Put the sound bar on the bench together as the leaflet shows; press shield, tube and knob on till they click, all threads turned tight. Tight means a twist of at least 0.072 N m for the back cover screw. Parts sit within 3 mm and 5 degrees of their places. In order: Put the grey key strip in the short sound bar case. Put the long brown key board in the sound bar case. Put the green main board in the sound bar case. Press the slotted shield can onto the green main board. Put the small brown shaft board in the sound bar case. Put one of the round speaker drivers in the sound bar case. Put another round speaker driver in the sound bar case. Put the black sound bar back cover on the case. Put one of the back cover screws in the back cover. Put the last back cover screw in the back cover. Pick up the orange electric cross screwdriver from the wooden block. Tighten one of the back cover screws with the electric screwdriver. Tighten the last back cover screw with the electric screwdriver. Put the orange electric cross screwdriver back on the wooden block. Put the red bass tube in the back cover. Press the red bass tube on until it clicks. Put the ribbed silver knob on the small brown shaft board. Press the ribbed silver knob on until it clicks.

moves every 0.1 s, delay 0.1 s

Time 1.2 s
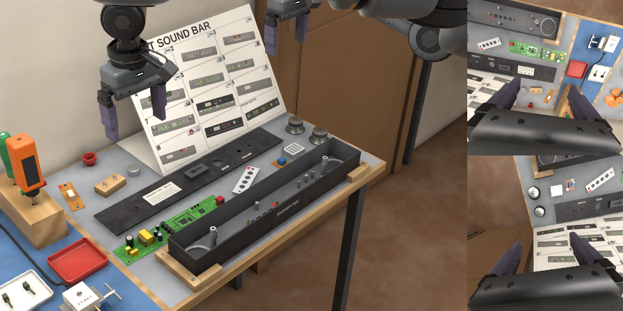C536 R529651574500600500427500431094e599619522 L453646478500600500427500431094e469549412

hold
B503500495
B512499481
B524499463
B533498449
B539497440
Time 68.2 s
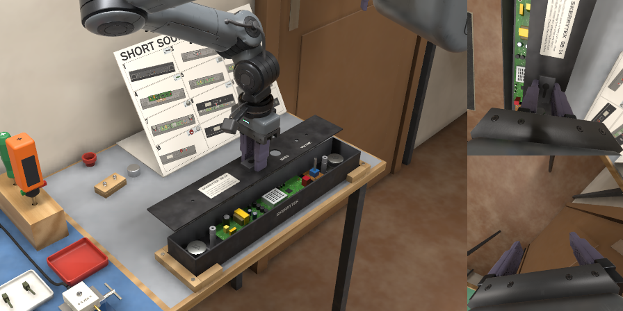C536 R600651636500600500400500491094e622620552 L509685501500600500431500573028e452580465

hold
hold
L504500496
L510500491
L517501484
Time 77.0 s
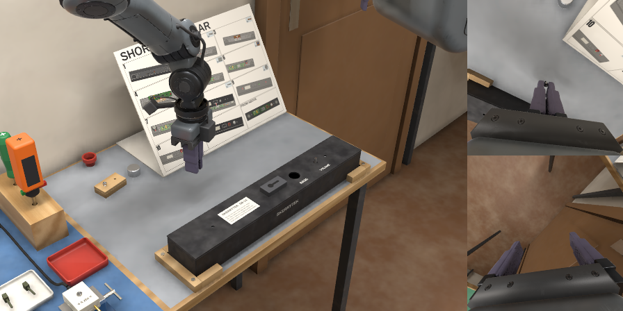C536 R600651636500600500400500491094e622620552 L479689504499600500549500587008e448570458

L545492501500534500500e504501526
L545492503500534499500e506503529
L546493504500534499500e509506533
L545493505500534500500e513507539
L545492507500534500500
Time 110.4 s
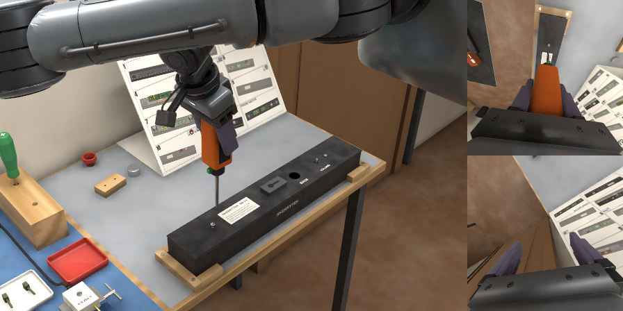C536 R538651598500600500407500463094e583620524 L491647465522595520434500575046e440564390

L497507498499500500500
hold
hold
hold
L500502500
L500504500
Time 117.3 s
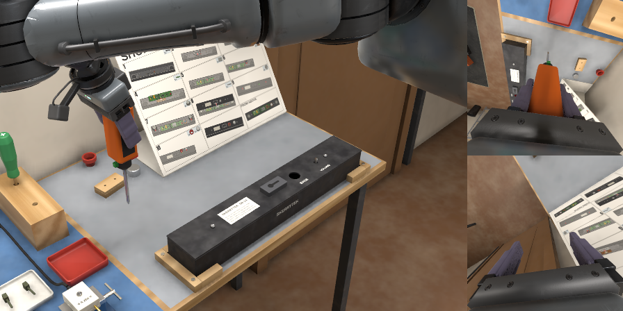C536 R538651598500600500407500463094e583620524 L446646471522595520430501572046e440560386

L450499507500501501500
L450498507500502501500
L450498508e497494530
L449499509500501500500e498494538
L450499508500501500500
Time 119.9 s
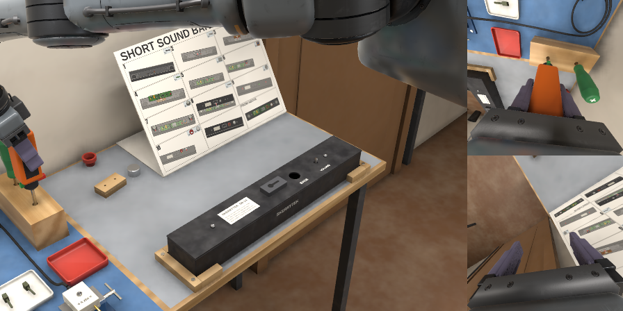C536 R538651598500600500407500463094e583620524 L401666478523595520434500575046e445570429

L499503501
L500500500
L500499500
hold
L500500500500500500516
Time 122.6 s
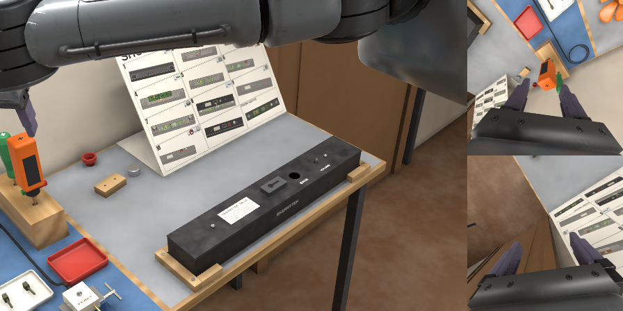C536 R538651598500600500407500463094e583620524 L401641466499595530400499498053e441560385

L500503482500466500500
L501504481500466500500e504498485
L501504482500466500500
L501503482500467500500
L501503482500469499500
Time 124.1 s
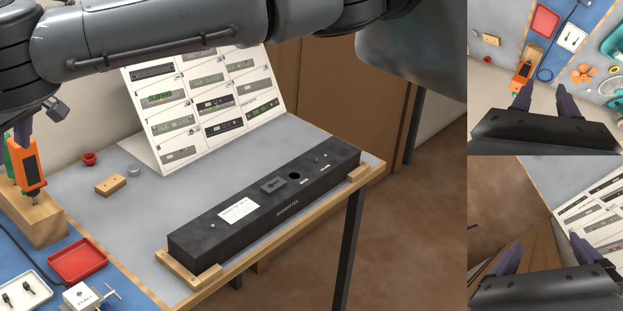C536 R543652602500600500406500466094e585620526 L402644459475596516447500415046e442561378

B533474441
B534472438
B532474442
B526479451
B518486466
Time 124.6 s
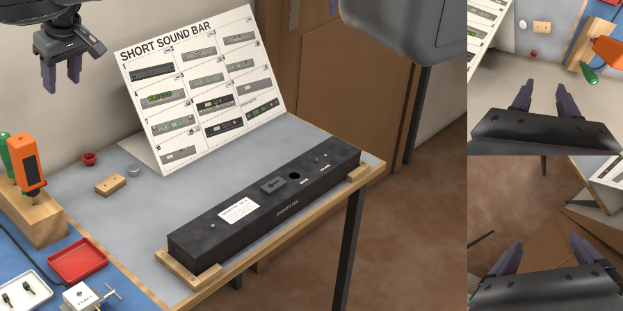C536 R581651629500600500401500488094e604620544 L412644520479596521430500429046e433561429

B508494484
hold
hold
hold
hold
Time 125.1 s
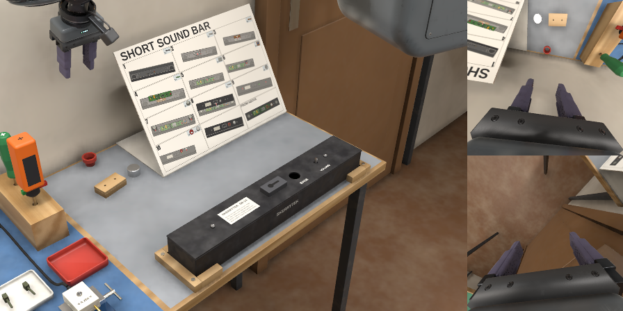C536 R588652632500600500400500492094e610620548 L415644530480596522427500432046e432561445

hold
hold
L500507500
L500516500
L500529500
L500539501
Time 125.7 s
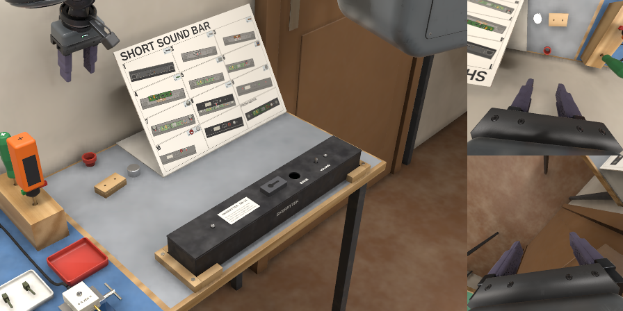C536 R588651632500600500400500492094e610620548 L415647531480596521427500432046e432562445

L501546501
L500548500
L500549500
L500548500e505519512
L500547500e506519514
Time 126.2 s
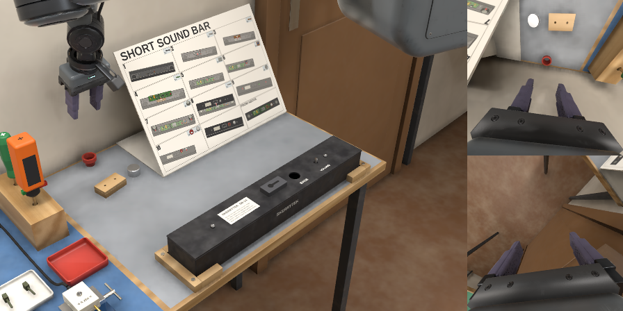C536 R588651632500600500400500492094e610620548 L415672531480596521427500432046e434571450

L499542501e506517515
L500531500
L500520500
L500509500
L500502500
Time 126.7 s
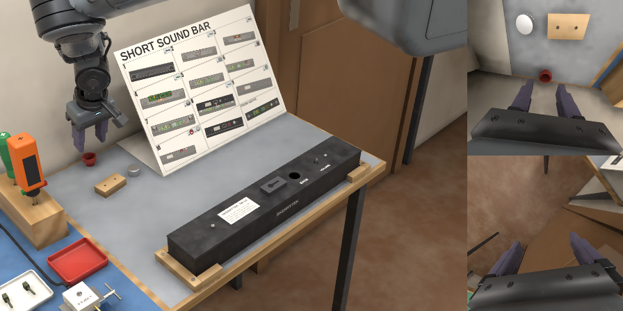C536 R589651632500600500400500492094e610620548 L415692531480596522427500432046e437580457

hold
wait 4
L499500499
hold
hold
hold
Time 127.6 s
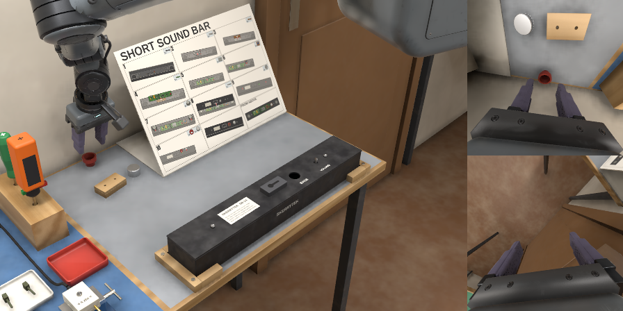C536 R588651632500600500400500492094e610620548 L415692531480596522427500432046e437580457

L499505501
L498512503500500501500
L497518505
L496521505
L496518504
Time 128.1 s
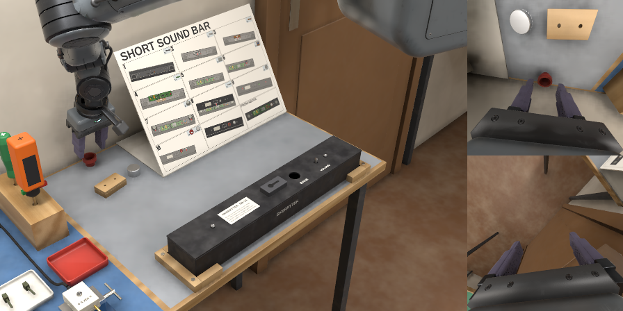C536 R589651632500600500400500492094e610620548 L414697532479595522427500432046e439583460

L497513503
hold
L500501501
hold
hold
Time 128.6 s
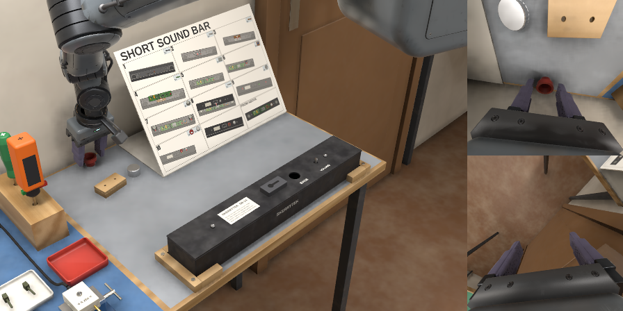C536 R588651632500600500400500492094e610620548 L413703534479595522427500432046e441587463

L500500500500500500460
L500500500500500500460
L500500500500500500460
L500500500500500500460
L500500500500500500468
hold
L501496499
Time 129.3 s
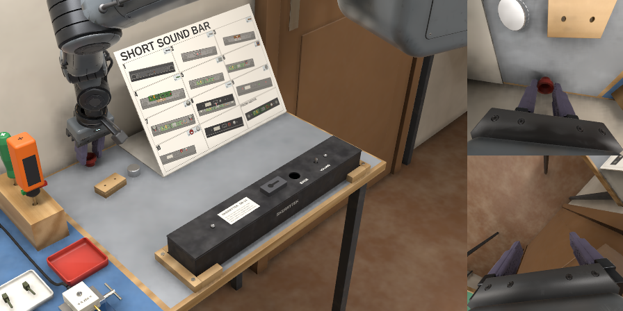C536 R588651632500600500400500492094e610620548 L413703533479595522427500432032e441587463

L502488497
L503477496
L505466495
L509467493500502499500
L513478489500505499500
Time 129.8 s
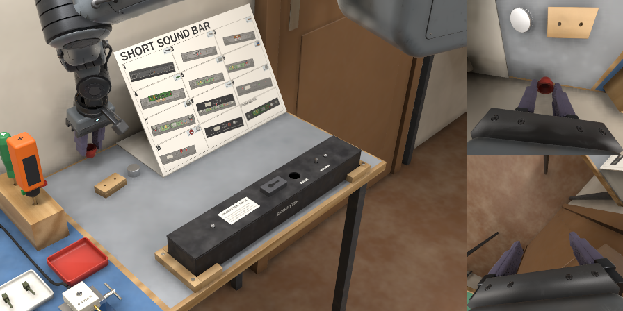C536 R588651632500600500400500492094e610620548 L414693532479595522427500432032e438581457

L523488484500510500500e494485479
L536493477500516500500
L544495473500519500500
L548496473500521500500
L550496475500521499500
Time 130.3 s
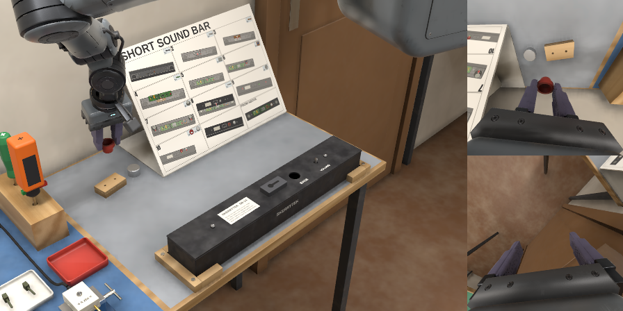C536 R588651632500600500400500492094e610620548 L430685522484595526413499450032e435573443

L551495477500521499500
L551495478500521500500
L552495480500520500500
L553495483499520500500
L554495486500520500500
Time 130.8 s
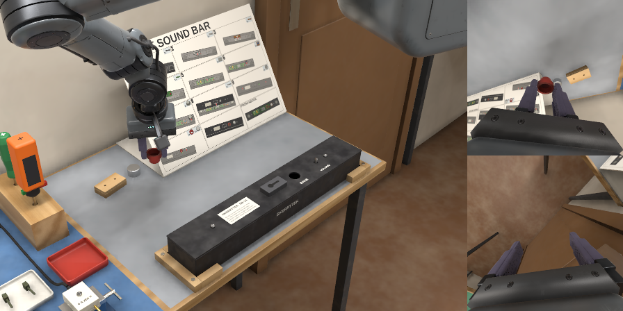C536 R588651632500600500400500492094e610620548 L458683509496595530401500488032e435570433

L555495487500521499500e500502505
L555495489500521499500e500505510
L555494493500521500500e501512513
L556495493499520500500
L556495496500520500500
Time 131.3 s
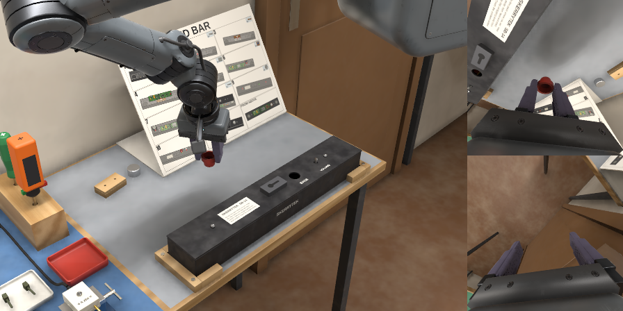C536 R588651632500600500400500492094e610620548 L488680502508595529404500528032e435573436

L556495498500521500500
L556495500500521500500
L555496503500520500500e511525546
L548503504499517500500
L536515504499514500500
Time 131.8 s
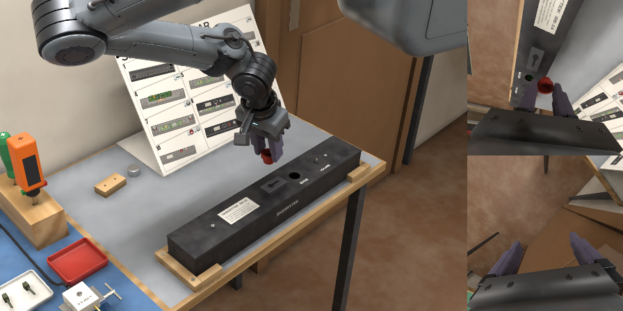C536 R588651632500600500400500492094e610620548 L519677501518595524422499563032e439586454

L524522502500509499500
L511522501
L503515500500501500500
L500506500
hold
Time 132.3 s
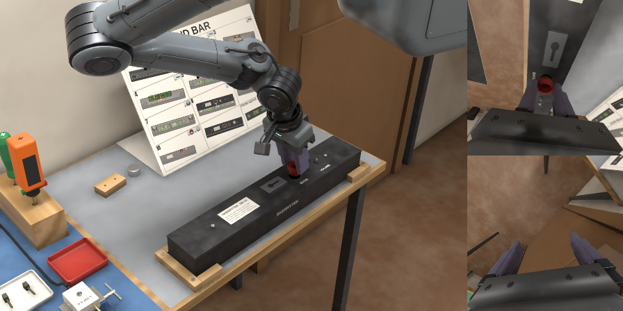C536 R588651632500600500400500492094e610620548 L531686502522596520432500573032e446596463

hold
hold
L499501500
L499503500
L500506500
L500508500
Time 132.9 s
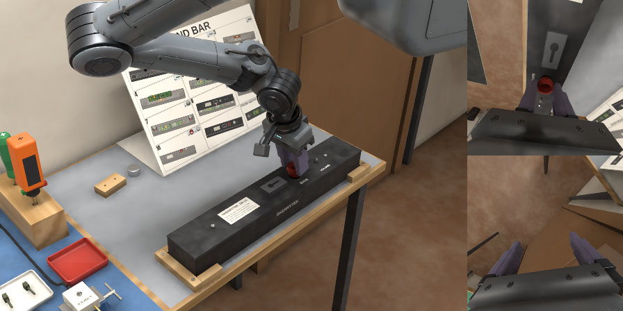C536 R588651632500600500400500492094e610620548 L531687502521596520432500573032e446596463

L500509500
L500509500
L500505500
hold
hold
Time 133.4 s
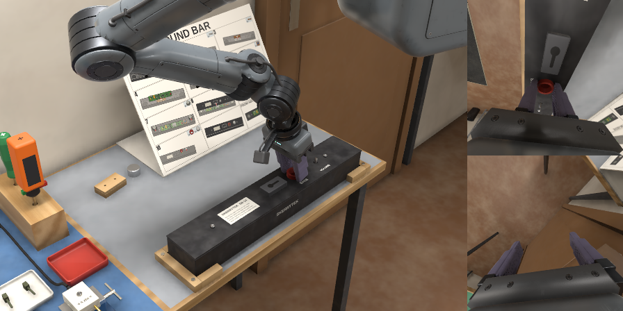C536 R588651632500600500400500492094e610620548 L531691502522596520432500573032e447597462

L500502500500500500510
hold
hold
hold
hold
hold
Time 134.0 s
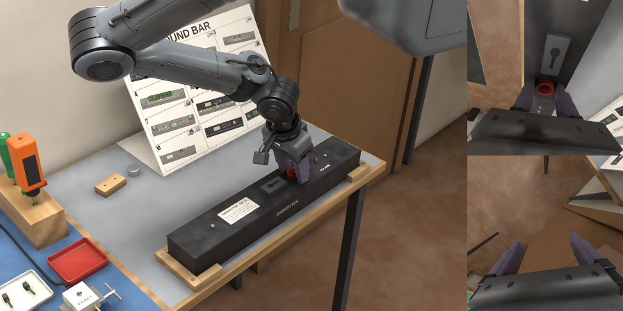C536 R589652632500600500400500492094e610620548 L531691502522596520432500573042e447597462

L500499500499500502500
L500498500496500505500
L501497500492500508500e514507534
L501496500489500511500
L499494502489500512500
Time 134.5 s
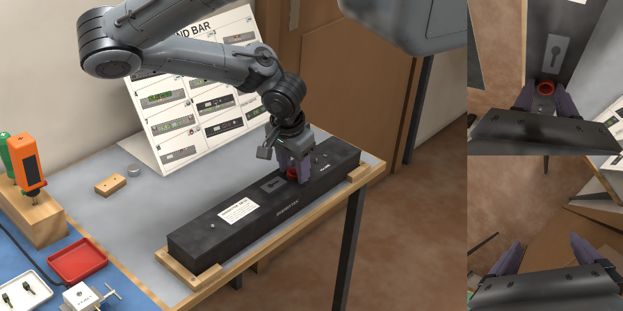C536 R588651632500600500400500492094e610620548 L531691502515598514432500573042e450599469

L499495501490500510500e527505544
L499497500493500507500e519499534
L499499500497500504500
hold
hold
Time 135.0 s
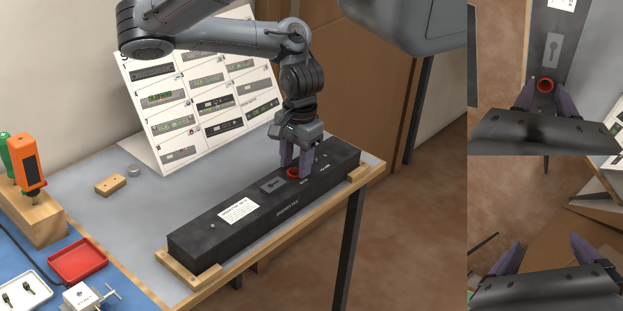C536 R589651632500600500400500492094e610620548 L531689502500600501432500573042e460601488

L499500500500500500478
hold
hold
hold
hold
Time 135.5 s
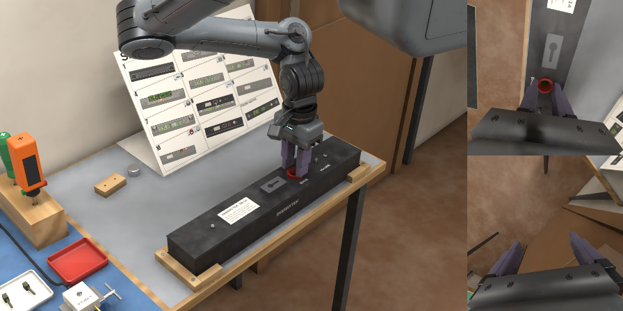C536 R588651632500600500400500492094e610620548 L530689502500600500432500573022e460601488

hold
hold
L500502500e501497504
L500504500e501494507
L500504501e501494507
L500503500e501497504
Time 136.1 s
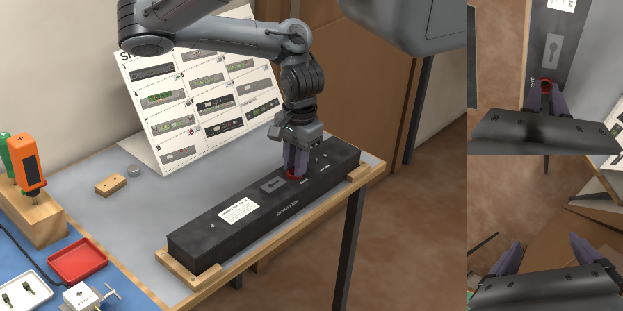C536 R588651632500600500400500492094e610620548 L531690502500600500432500573020e460600489

hold
hold
hold
L500505500
L500508500
L500511500
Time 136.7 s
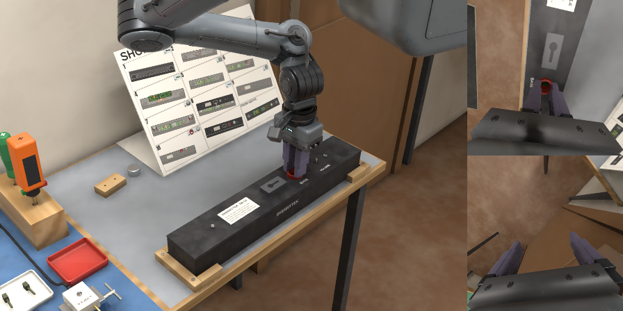C536 R588651632500600500400500492094e610620548 L530690502500600500432500574020e460599490

L500514499
hold
hold
L500505500
L500495500
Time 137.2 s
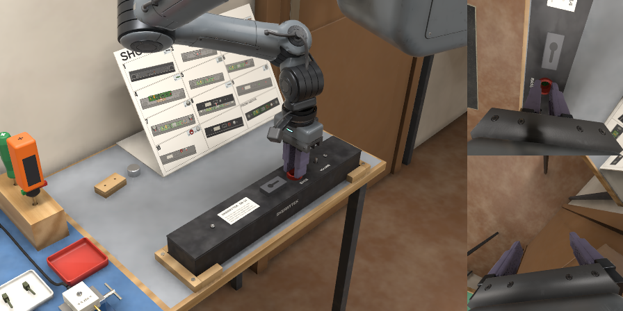C536 R588652632500600500400500492094e610620548 L531690502500600500432500573020e461599490

L497478499e495479515
L490466498501499500500e489461522
L476474495502498499500e476464498
L465489490502497497500e463476464
L455500489502497497500e458485438
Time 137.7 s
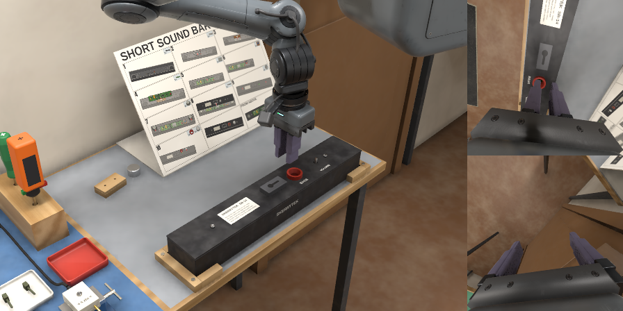C536 R589651632500600500400500492094e610620548 L523680501501600502431499572020e455587494

L450507493503496497521e461484428
L447511496503496497500e469480430
L446511498504496497500e479478438
L447510502504496497500
L447510505504496497500
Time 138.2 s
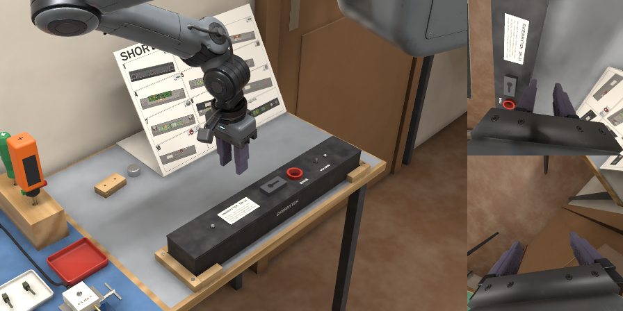C536 R588651632500600500400500492094e610620548 L495684498507599508425500566041e436577459

L448510510504496497500
L448511512504496497500
L449510516504496497500
L450510519504496497500
L451510523504496497500
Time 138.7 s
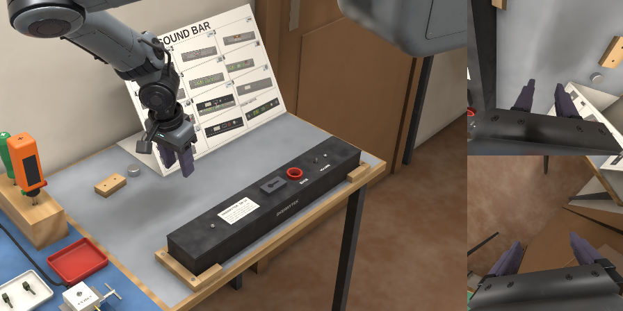C536 R588651632500600500400500492094e610620548 L466689505512598516420500560041e434571443

L453510525504496497500e500501512
L455510527504496498500
L459509527504496498500
L470507522503497498500
L481504515
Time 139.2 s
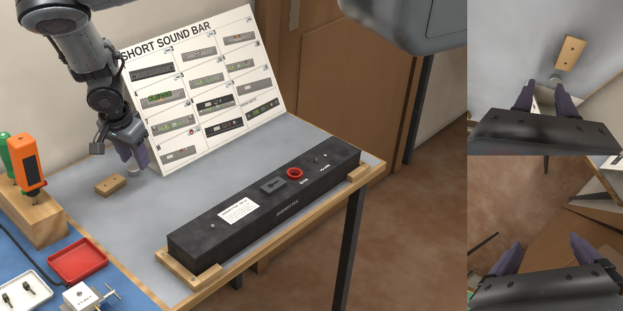C536 R588651632500600500400500492094e610620548 L442695519516596524416500554041e434573450

L491503507501499500500
L497501502
hold
hold
L501505502
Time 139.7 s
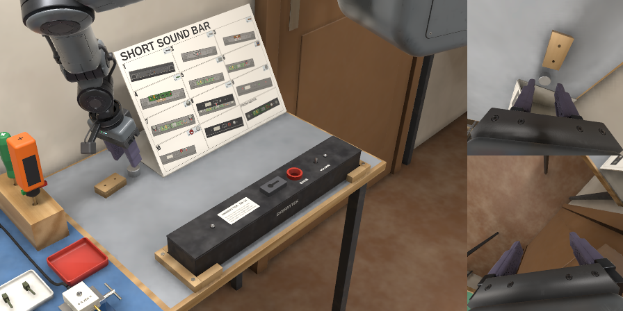C536 R588651632500600500400500492094e610620548 L438696522516595525415500553041e435574453

L502511503
L504517504
L504521505
L503518504
L502512503
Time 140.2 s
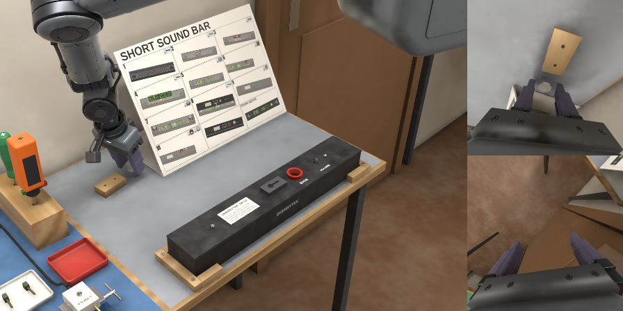C536 R589651632500600500400500492094e610620548 L440704524516595525415500553041e437579457

L501506502
hold
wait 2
L500500500500500500460
hold
hold
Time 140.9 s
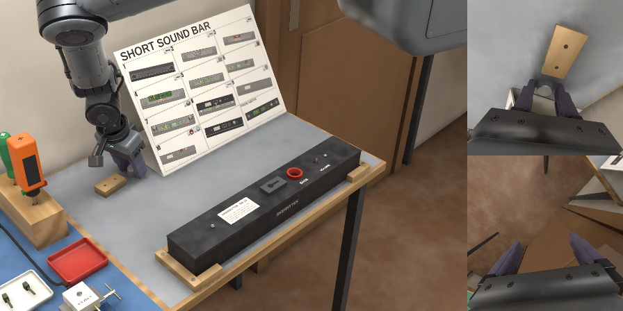C536 R588651632500600500400500492094e610620548 L440706524516595525415500553041e438581459

hold
hold
hold
L499496499
L498489497
L496478495e493484489
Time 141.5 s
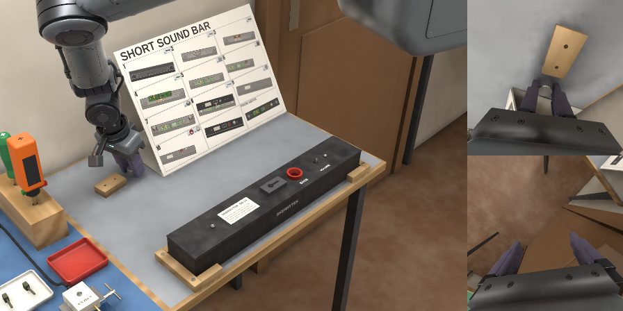C536 R589651632500600500400500492094e610620548 L440705524516595525415500553028e438581458

L496467493e491477483
L500467492499501500500e492477483
L508477491499502500500e495484486
L522486489500505500500e498492484
L535491484500508500500e499495483
